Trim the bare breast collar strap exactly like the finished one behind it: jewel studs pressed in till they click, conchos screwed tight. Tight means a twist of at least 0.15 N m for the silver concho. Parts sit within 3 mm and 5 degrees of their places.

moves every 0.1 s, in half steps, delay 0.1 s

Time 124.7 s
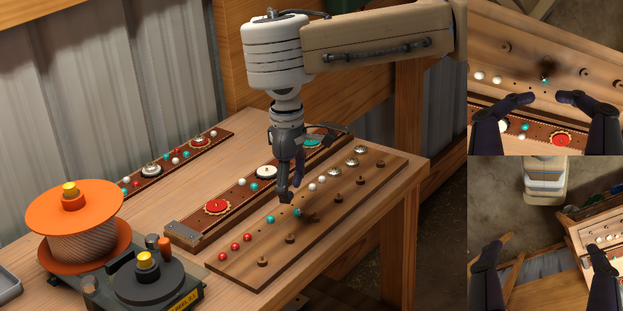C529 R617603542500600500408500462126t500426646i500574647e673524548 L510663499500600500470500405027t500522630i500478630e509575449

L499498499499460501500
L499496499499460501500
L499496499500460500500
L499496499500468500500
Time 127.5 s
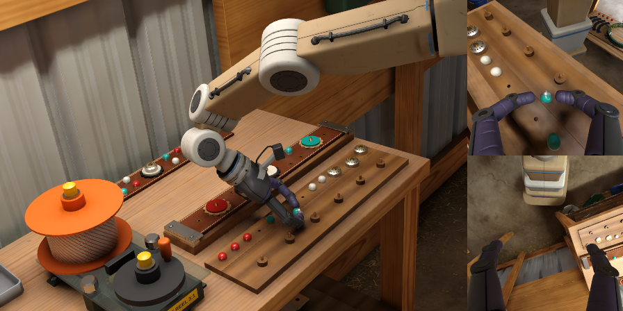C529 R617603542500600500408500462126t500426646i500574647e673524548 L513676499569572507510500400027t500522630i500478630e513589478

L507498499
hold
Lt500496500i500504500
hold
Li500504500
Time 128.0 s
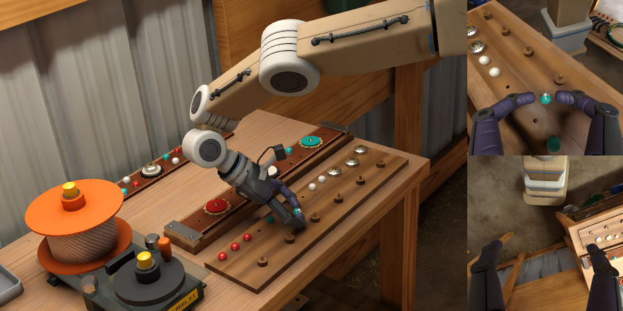C529 R617603542500600500408500462126t500426646i500574647e673524548 L513676499569572507510500400022t500520630i500481630e513589478

Lt500497500i500504500
Li500504500
Lt500497500i500504500
Lt500497500i500504500
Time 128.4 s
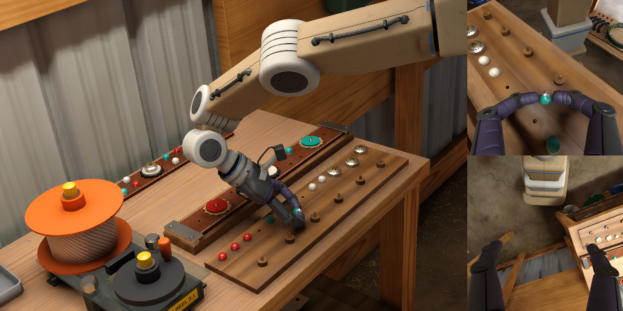C529 R617603542500600500408500462126t500426646i500574647e673524548 L513676499569572507510500400016t500517630i500485630e513589478

Lt500496500i500504500
Lt500499500i500502500
Lt500500499i500502499
Lt500498498i500505497
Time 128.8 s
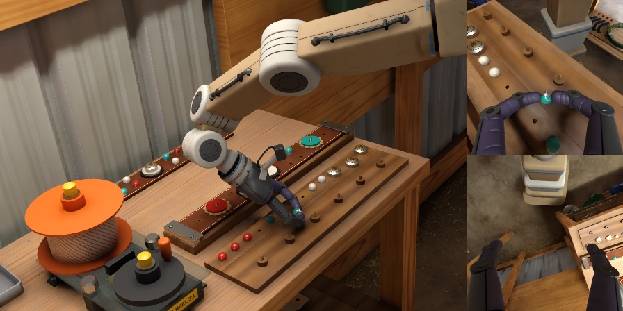C529 R617603542500600500408500462126t500426646i500574647e673524548 L513676499569572507510500400013t500517630i500487630e513589478

Lt500496498i500507496
hold
Lt500495499i500506498
Lt500495498
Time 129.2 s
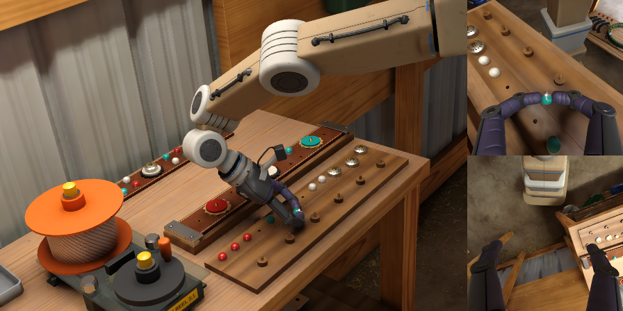C529 R617603542500600500408500462126t500426646i500574647e673524548 L513676499569572507510500400011t500516629i500488629e513589478

hold
Lt500494498i500507497
L504496499t500496499i500506498
L504488499t500495498i500507496
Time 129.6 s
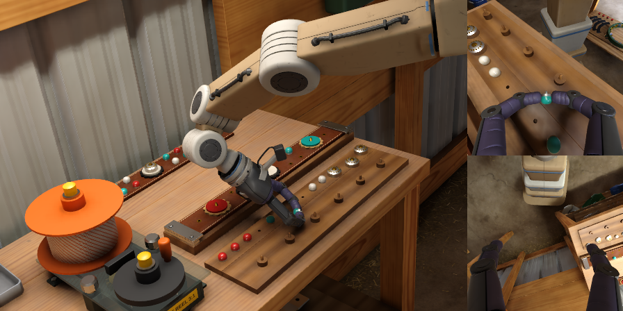C529 R617603542500600500408500462126t500426646i500574647e673524548 L513676499569572507510500400011t500516629i500488630e513589478

L504480499t500494497i500509495
L506466497t500496498i500506497
L506456497t500497499i500504498
L506450497
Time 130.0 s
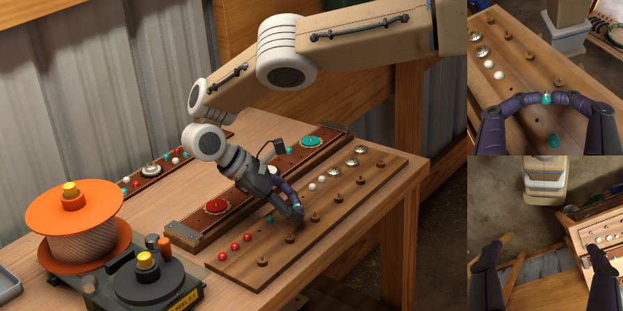C529 R617603542500600500408500462126t500426646i500574647e673524548 L513670499568573507510500400011t500516630i500488630e512584476

L506452497
L506468497
L506486497
hold
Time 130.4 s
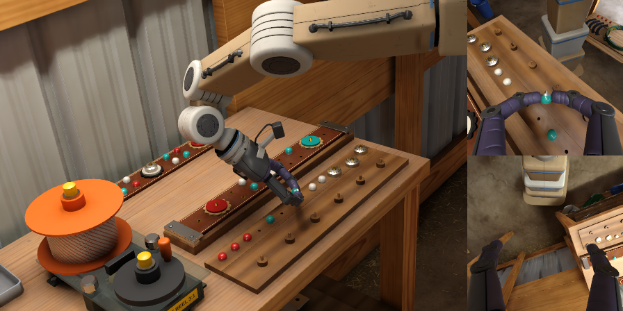C529 R617603542500600500408500462126t500426646i500574647e673524548 L513664499568573507510500400011t500516630i500488630e511580474

hold
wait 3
L507496499
hold
hold
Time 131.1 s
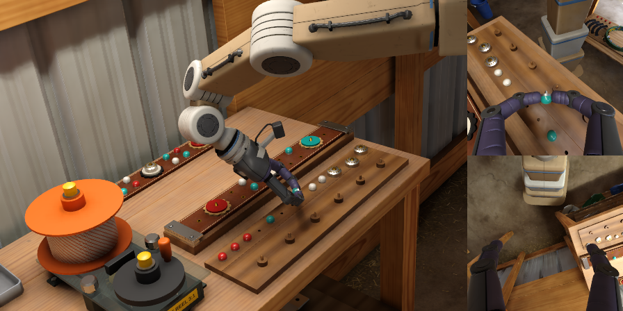C529 R617603542500600500408500462126t500426646i500574647e673524548 L514664499569572507510500400011t500516630i500488630e511579474

hold
L506502497499500514500
L506508497496500528500
L503506497495500539500i500505498
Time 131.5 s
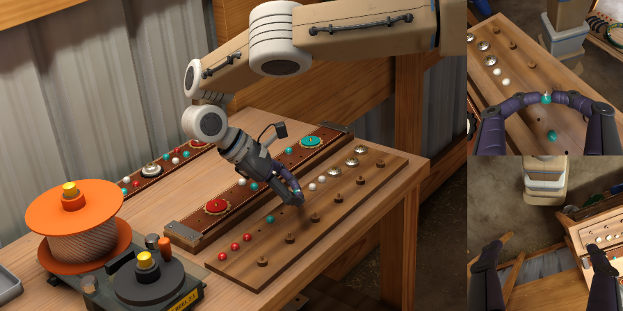C529 R617603542500600500408500462126t500426646i500574647e673524548 L514666499562578506510500400011t500516630i500488630e509578467

L501506499497500541500t500496498i500506497
L501506501497500541500t500495498i500507497
L501508501495498539500t500497499i500505498
L501510501495498539500
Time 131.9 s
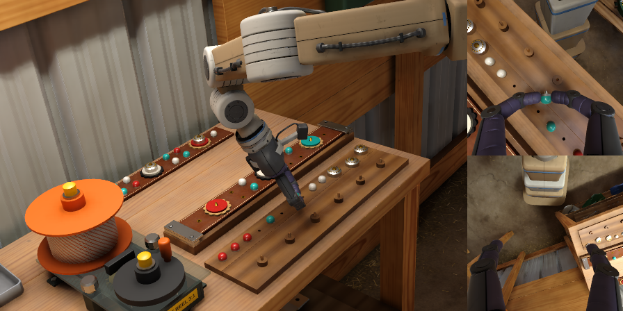C529 R617603542500600500408500462126t500426646i500574647e673524548 L513668499538592503510499401011t500515630i500487630e508575454

L501510499495498539500
L501508499497500538500
L503508500497500538500
L503510500495500539500
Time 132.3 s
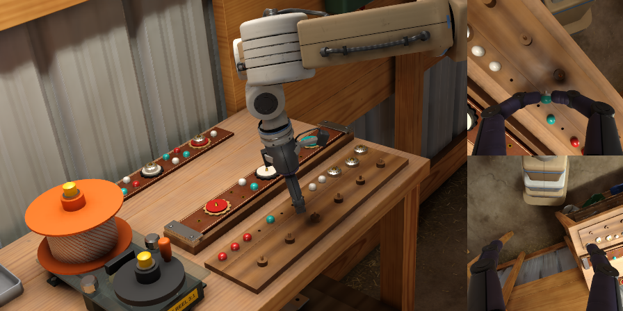C529 R617603542500600500408500462126t500426646i500574647e673524548 L512671499512599501511500401011t500516630i500487630e508575451

L503512500496500537500
L501514499498500524500
L501518499
L501516499
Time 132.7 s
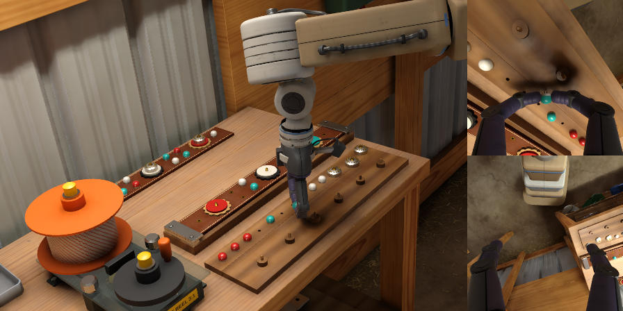C529 R617603542500600500408500462126t500426646i500574647e673524548 L511674499494600499511500401011t500516630i500487630e508576455

L503510497t500498499i500504499
Lt500499500i500501500
Lt500501500i500499500
Lt500503500i500497500
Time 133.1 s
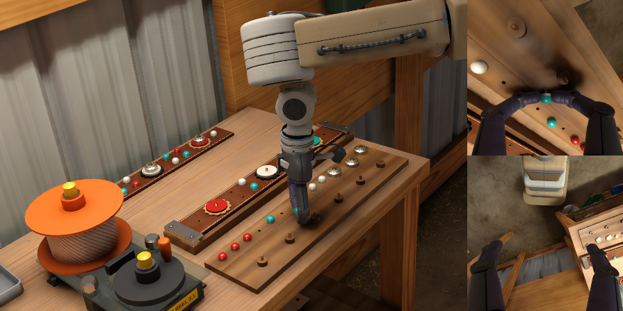C529 R617603542500600500408500462126t500426646i500574647e673524548 L512676499494600499511500401013t500516631i500487631e508577455

Lt500505500i500495499
Lt500507499i500492499
Lt500504500
Li500496500
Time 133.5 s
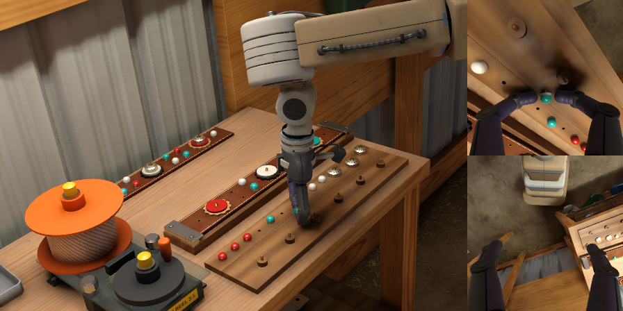C529 R617603542500600500408500462126t500426646i500574647e673524548 L511676499494600499511500401026t500523630i500480630e508577455

hold
Lt500499500
hold
L503490500
L503484500
L503480500
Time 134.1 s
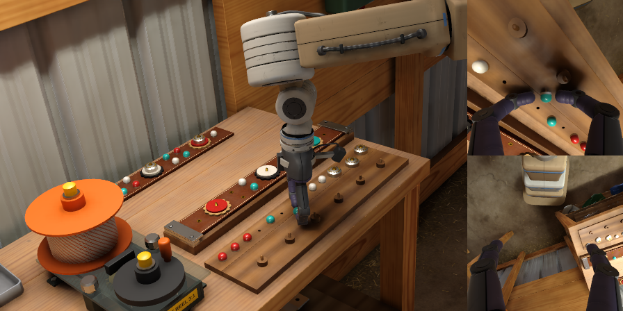C529 R617603542500600500408500462126t500426646i500574647e673524548 L511675499494600499511500401027t500522630i500479630e508577455

L503478497
L503472497500500497500
L501470499502500493500e497482494
L503478500e500488497
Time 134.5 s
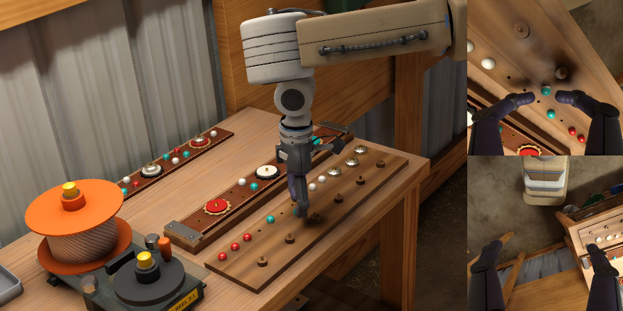C529 R617603542500600500408500462126t500426646i500574647e673524548 L511670499497600500511500401027t500522630i500479630e508574453

hold
L503496497
hold
L501496499500500497500
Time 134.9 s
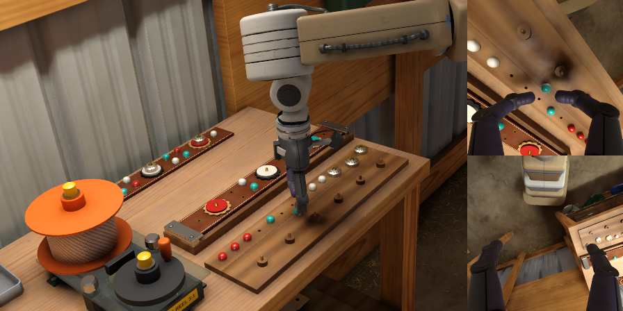C529 R617603542500600500408500462126t500426646i500574647e673524548 L511669499498600500511500401027t500522630i500479630e508574452

L499498499501500486500
L496498498503500470500
L494500497503500462500
L493500498505500461500
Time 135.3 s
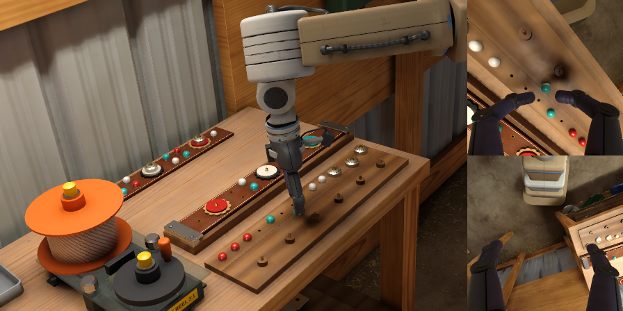C529 R617603542500600500408500462126t500426646i500574647e673524548 L511669499515599501511499401027t500522630i500479630e508574452

L493500498506500462500
L494498497506500462500
L495500494505500461500
L494500497505500461500
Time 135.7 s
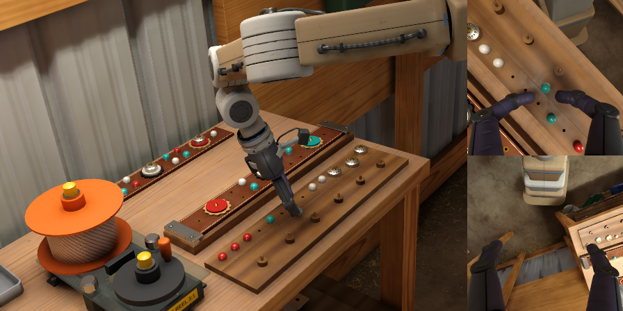C529 R617603542500600500408500462126t500426646i500574647e673524548 L510670499541591504511500401027t500522630i500479630e508577457

L496502496505500461500
L496500498504500463500
L496496501504500478500
hold
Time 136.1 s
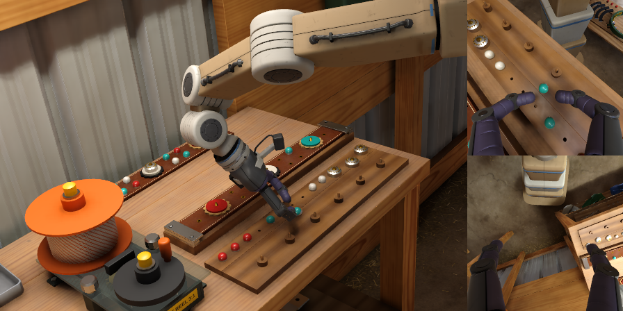C529 R617603542500600500408500462126t500426646i500574647e673524548 L508670499562578506510500401027t500522630i500479630e512584476

L504494499
hold
L507498499
L516508499500498500500
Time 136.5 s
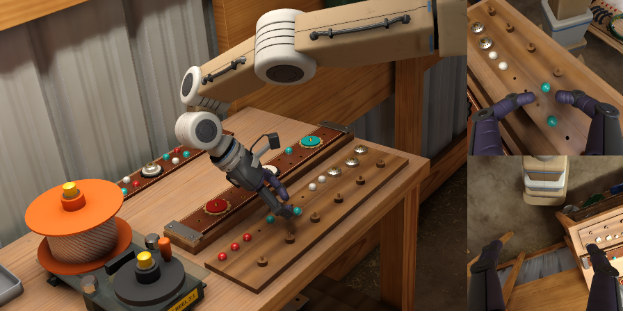C529 R617603542500600500408500462126t500426646i500574647e673524548 L508670499562578506510500401027t500522630i500479630e512584476

L524516500
L526518498
L521514500
L516510499
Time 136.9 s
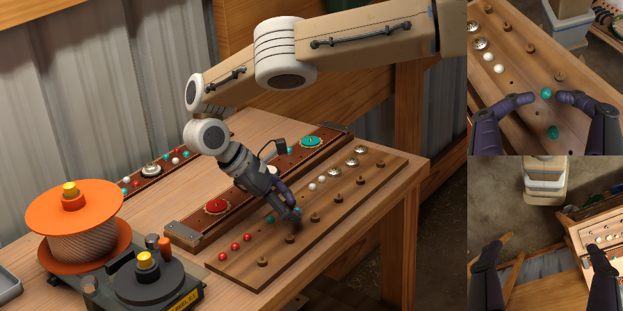C529 R617603542500600500408500462126t500426646i500574647e673524548 L512674499562578507511500401027t500522630i500479630e511586473

L513506499
hold
hold
hold
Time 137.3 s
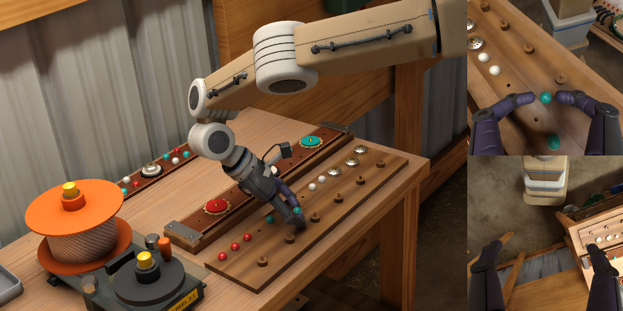C529 R617603542500600500408500462126t500426646i500574647e673524548 L513676499562578507511500401027t500522630i500479630e511587472

Lt500495500i500505500
hold
hold
Lt500497500i500505500
Li500505500
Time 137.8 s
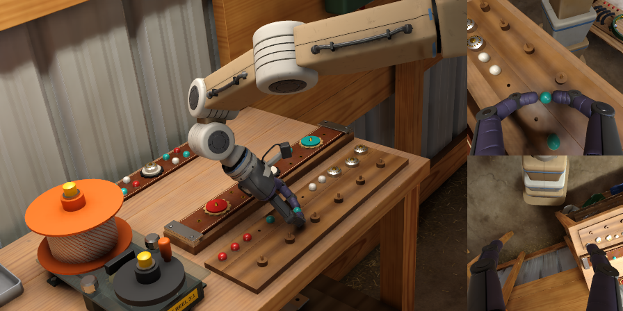C529 R617603542500600500408500462126t500426646i500574647e673524548 L513676499562578507511500401016t500517630i500484630e511587472

Lt500497500i500505500
Lt500501500i500501500
Lt500499498i500503498
Lt500497497i500506496
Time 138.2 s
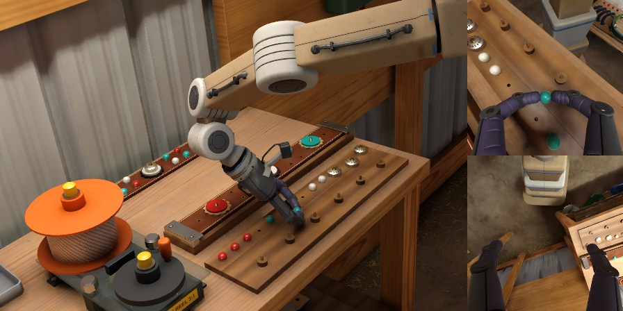C529 R617603542500600500408500462126t500426646i500574647e673524548 L513675499562578507511500401014t500516630i500486631e511587472

Lt500495497i500507496
Lt500496498
Lt500495498i500507497
hold
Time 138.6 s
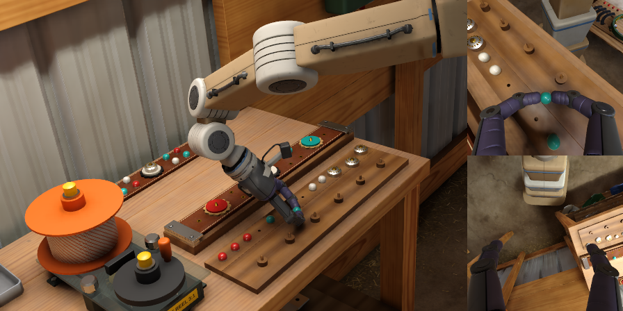C529 R617603542500600500408500462126t500426646i500574647e673524548 L513676499562578507511500401011t500515629i500487629e511587472

hold
L504488499t500494498i500508497
L506478497t500494497i500509496
L506466497
L506458497t500494497i500510495
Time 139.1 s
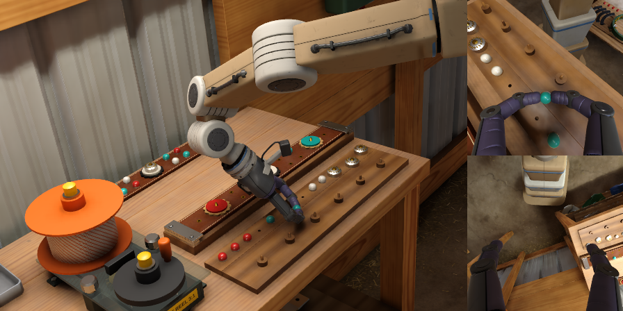C529 R617603542500600500408500462126t500426646i500574647e673524548 L513673499562578507511500401011t500515629i500487630e511584470

L506452500
L507452499
L507468499
Le500488503
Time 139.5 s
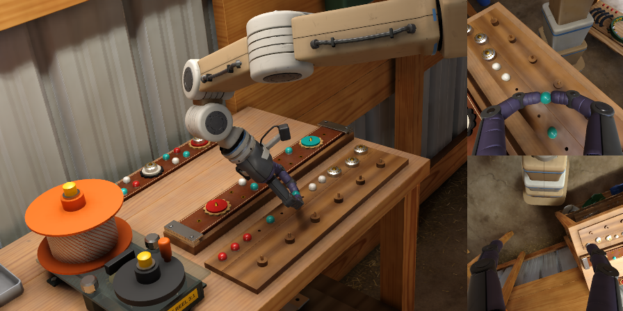C529 R617603542500600500408500462126t500426646i500574647e673524548 L513665499562578507511500401010t500515630i500487630e509579467

hold
hold
hold
L484496509498500513500
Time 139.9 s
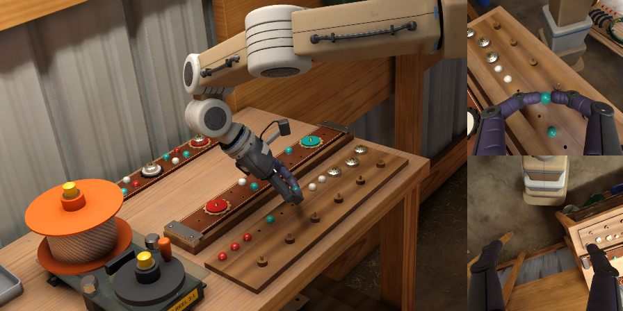C529 R617603542500600500408500462126t500426646i500574647e673524548 L513664499562578507511500401010t500515630i500487630e509578467

L464498522497500527500
L455496531497500532500
L453496532496500534500
L452496530496498534500
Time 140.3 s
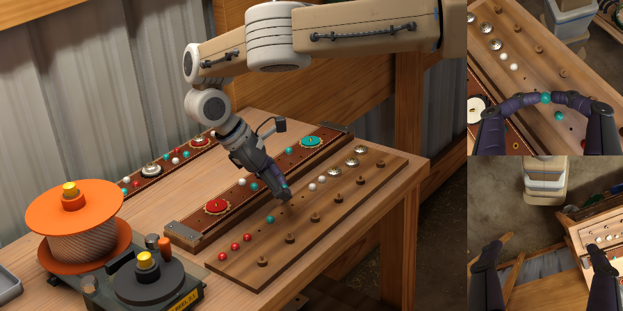C529 R617603542500600500408500462126t500426646i500574647e673524548 L505665504549587505511500401010t500515630i500487630e509576469

L452498530497498535500
L453498529497500535500
L453498529496502534500
L452498530496500534500
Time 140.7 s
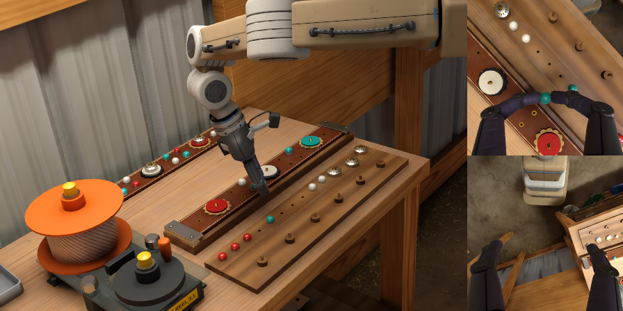C529 R617603542500600500408500462126t500426646i500574647e673524548 L494665510527596503512500401010t500515630i500487630e510574472

L453498529496500534500
L453498529496500534500
L458500528497500532500
L474508516498500521500
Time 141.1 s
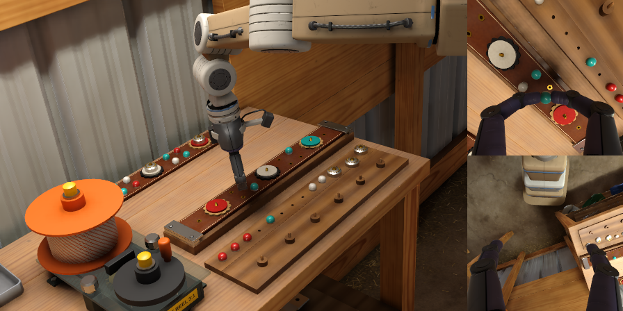C529 R617603542500600500408500462126t500426646i500574647e673524548 L483666516504600500512499401010t500515630i500487630e512573478

L491512505
L501510499
L504502499501500501500
hold
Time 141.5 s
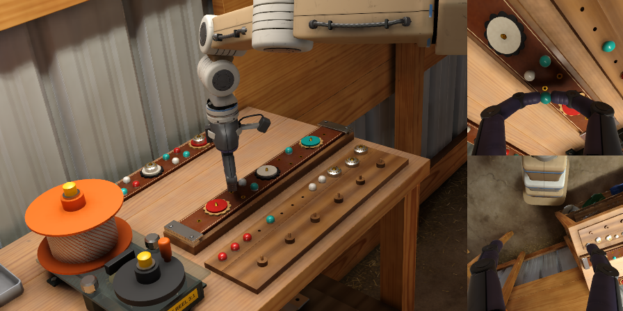C529 R617603542500600500408500462126t500426646i500574647e673524548 L480668518498600499512499401010t500515630i500487630e512575479

hold
hold
hold
L503506497
L501514499
